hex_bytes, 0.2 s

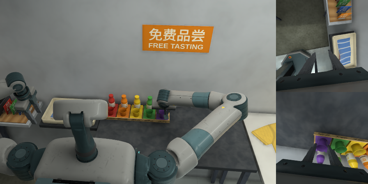R 135 1021 1059, 5 87 50, -100 0 9, 46. L -536 887 896, 2 98 18, 10 -18 98, 59. Base. Camera 1076, -1 63 77, 100 1 0

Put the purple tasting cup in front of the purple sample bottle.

80C80481A800800800A7D8008008008008008008A0800800800
